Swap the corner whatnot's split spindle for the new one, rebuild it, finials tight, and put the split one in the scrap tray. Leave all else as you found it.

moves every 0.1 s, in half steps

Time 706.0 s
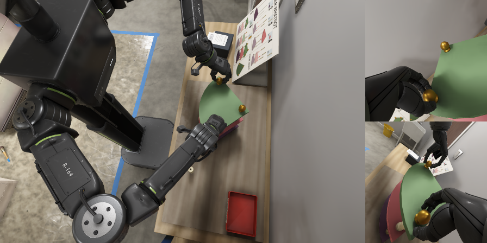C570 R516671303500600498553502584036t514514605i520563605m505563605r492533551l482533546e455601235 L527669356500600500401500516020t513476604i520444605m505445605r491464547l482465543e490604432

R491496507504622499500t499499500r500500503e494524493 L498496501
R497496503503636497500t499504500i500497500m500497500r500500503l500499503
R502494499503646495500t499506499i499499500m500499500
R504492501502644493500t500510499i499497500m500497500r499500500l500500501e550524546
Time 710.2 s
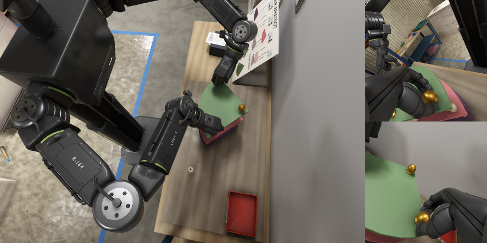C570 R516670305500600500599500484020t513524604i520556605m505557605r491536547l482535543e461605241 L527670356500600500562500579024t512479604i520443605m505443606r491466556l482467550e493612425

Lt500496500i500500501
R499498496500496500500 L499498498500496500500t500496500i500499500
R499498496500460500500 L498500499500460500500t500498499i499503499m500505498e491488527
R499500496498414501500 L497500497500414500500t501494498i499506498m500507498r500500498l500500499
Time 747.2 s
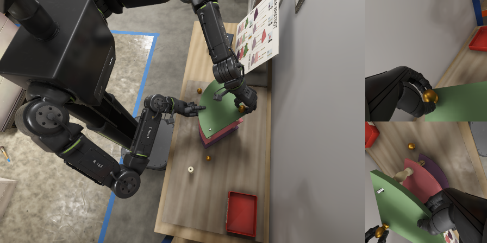C570 R509678327599498514502600501007t513530604i520549605m506549605r491536547l482535542e438664257 L547671324499600501407499536020t511477604i521445605m505445605r492467550l482467545e498598397

L502498499499356496500e491508388
L500498500501366498500t504487497i499503500r500499498l500499499e483504382
Rt501519492i499491496 L498496499501404498500
L496496499501454498500t503490498i499502500m500502500
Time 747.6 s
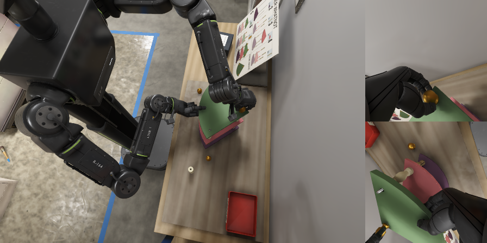C570 R509678327599498514502600501007t513530604i520549605m506549605r491536547l482535542e438664257 L547671324500600500406500466020t511478604i520445605m506446604r492466548l482465544e497599381

L496498501500524500500t501497500i500501500m500501500r500500501
L495498505500582500500t500501500i500500499m500500499l500501501
L493498506501620502500t500502500i500499499m500499499e513500606
L493498506501636502500t499502499i500498499m500498499e510506609
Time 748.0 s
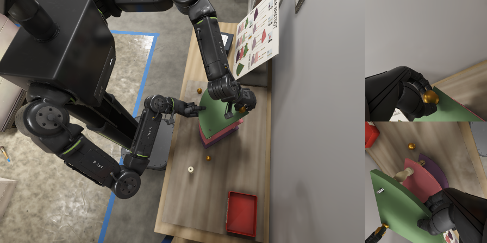C570 R509678327599498514502600501007t513530604i521549605m506549605r491536547l482535542e438664257 L547670323501600500401501484022t511480605i520445605m505445604r492466549l482466544e498597388

L493498504501640502500t499502499i500497500m500497500e505512598
L493498504499640502500t500506500i500493501m500493501r500500501l501500501e501514579
L496498501498634501500t501506500i500491501m500492501r500500502l501501503e500526558
L498496501496624499500t502501501i500494501m500496501
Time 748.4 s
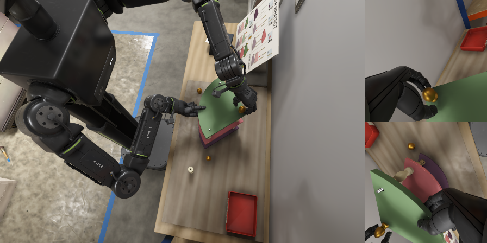C570 R509678327599498514502600501007t513530604i521549604m506549605r491536547l482535542e438664257 L546671324499600503423497563034t511485604i520437605m506439605r492466550l482466545e498599402

L502494499496620499500t501498500i500501500m500501500r500500502l500501503
L502496499496624499500t501497500i500504500m500502500r500500502l500500502
L500498500494608500500t501494500i500506500m500505500r500500504l500500503
L496498501494574500500i500506500m500505500
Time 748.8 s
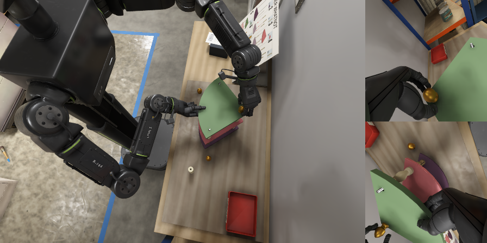C570 R509678327599498514502600501007t513530604i521549604m506549605r491536547l482535542e438664257 L547671324500600502477498597031t512482605i520439606m506440605r492466553l482467548e498611403

Lt500495500i500506500
Lt500495500i500506500m499500500
L496498501500504500500t500495500i500501500m500499500
hold
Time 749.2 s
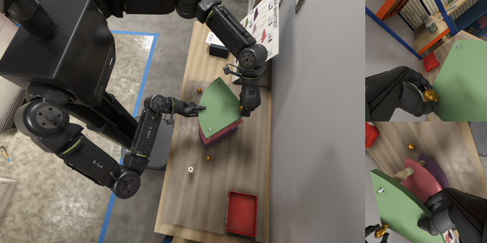C570 R509678327599498514502600501007t513530604i521549604m506549605r491536547l482535542e438664257 L546670324500600500494500600022t513477605i521442606m505441605r492466555l482467550e498614401

Lt500499499i499505499m500502499
Lt501495498i499508498m500505498r500500499l500500499
Lt501493498i499509498m500506499r500500498l501500498
L496498501500494500500t501491498m500505499
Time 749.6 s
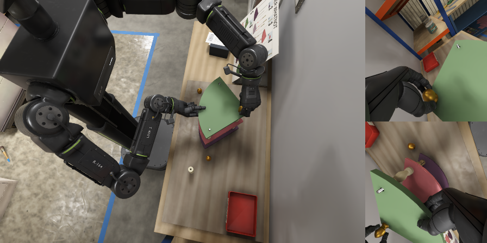C570 R509678327599498514502600501007t513530604i521549604m506549605r491536547l482535542e438664257 L547671324500600500494500600021t513476604i521443606m505443605r492466554l482467549e498614401

L498498501502458499500t501493498m500503499r500500498l501500498e500470516
L496498499502418499500t501492498i499506499r500500498l501500498
Rt502519493i498492498m499490495 L496498499499392498500r500500498e502400508
L496498499498386499500t501491497m500503499r500500498l500500498e499406490
